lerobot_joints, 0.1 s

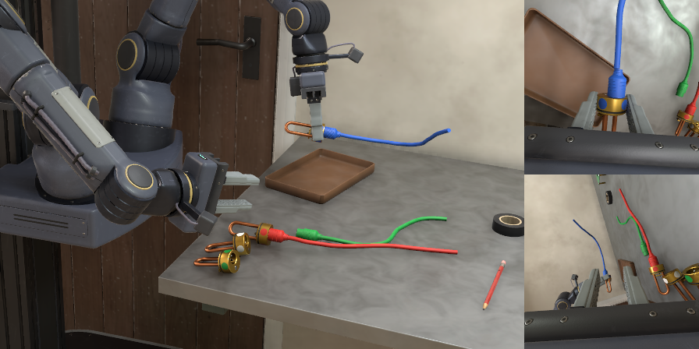R joints 81 31 44 100 43 67 -30, 448 -346 977, 54 81 -25, -21 -16 -96, 31. L joints -30 28 -11 100 -11 45 39, 478 49 944, 20 -19 -96, 18 -96 22, 37. Torso joints 458. Camera 780 -1534 1527, -23 89 -39, 96 27 4
{"right_j1.pos": 80.6, "right_j2.pos": 30.5, "right_j3.pos": 44.3, "right_j4.pos": 99.7, "right_j5.pos": 42.7, "right_j6.pos": 66.6, "right_j7.pos": -30.1, "right_grip.pos": 29, "left_j1.pos": -30.5, "left_j2.pos": 28.5, "left_j3.pos": -10.5, "left_j4.pos": 100.4, "left_j5.pos": -10.6, "left_j6.pos": 44.5, "left_j7.pos": 38.6, "left_grip.pos": 34, "t1.pos": 458.2}

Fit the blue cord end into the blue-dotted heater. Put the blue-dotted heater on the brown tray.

{"right_j1.pos": 80.6, "right_j2.pos": 30.5, "right_j3.pos": 44.3, "right_j4.pos": 99.7, "right_j5.pos": 42.7, "right_j6.pos": 66.6, "right_j7.pos": -30.1, "right_grip.pos": 29, "left_j1.pos": -32.7, "left_j2.pos": 28.6, "left_j3.pos": -16.8, "left_j4.pos": 103.3, "left_j5.pos": -17.8, "left_j6.pos": 42.6, "left_j7.pos": 44.0, "left_grip.pos": 0, "t1.pos": 458.2}
